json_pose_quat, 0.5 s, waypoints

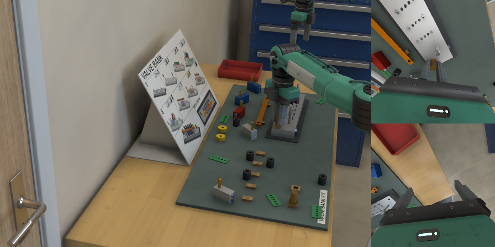R 704 -51 152, 0 0 -100, 0 -100 0, 110. L 539 439 63, 0 1 -100, -91 41 0, 17. Base. Camera -92 1880 837, 50 -74 -46, -82 -57 2
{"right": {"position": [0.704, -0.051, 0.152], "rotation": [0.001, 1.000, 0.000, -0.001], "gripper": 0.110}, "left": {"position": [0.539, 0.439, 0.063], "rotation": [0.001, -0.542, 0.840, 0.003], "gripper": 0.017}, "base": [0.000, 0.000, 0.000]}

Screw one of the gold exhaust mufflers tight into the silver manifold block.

{"right": {"position": [0.704, -0.051, 0.151]}, "left": {"position": [0.538, 0.439, 0.064], "rotation": [0.001, -0.056, 0.998, 0.002], "gripper": 0.000}}
